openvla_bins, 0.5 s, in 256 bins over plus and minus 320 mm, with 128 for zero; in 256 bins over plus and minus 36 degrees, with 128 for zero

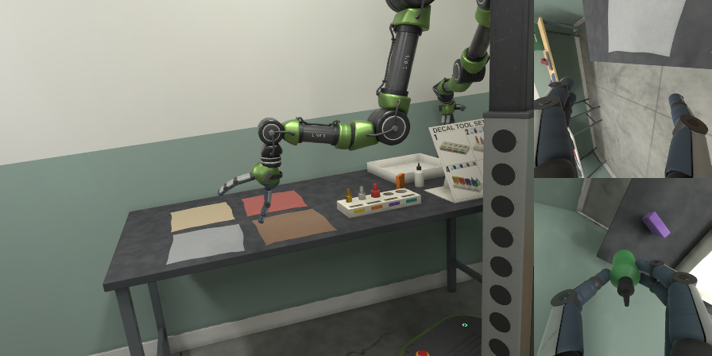R 944 -246 2071, 13 96 24, -67 26 -70, 32, tips 0 -24 145, 12 25 146, -12 26 147. L -73 79 1189, -62 77 15, 78 59 21, 126, tips 0 75 145, 12 -74 147, -12 -74 147. Base. Camera 1331, -12 -96 -25

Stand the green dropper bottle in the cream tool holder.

126 113 124 128 128 128 36 128 128 128 128 128 128 128 128 128 128 128 128 128 128 128 255 128 128 128 128 128 128 128 128 128 128 128 128
